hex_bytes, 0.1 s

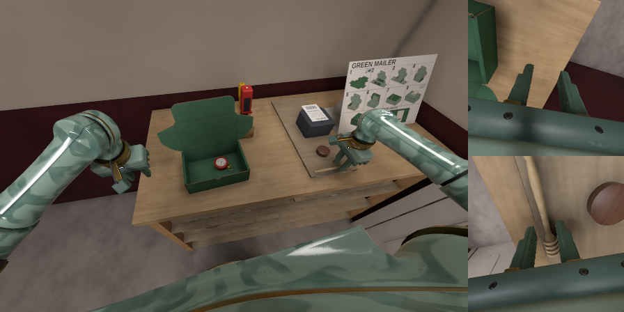R 405 528 356, 1 100 -1, -17 1 98, 28. L -280 425 251, -7 98 17, -96 -2 -27, 35. Base. Head -15 53. Camera 573, 0 80 60, 100 0 0

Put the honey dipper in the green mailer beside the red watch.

800803838800800800BFB800800800800800800AEB800800800800800
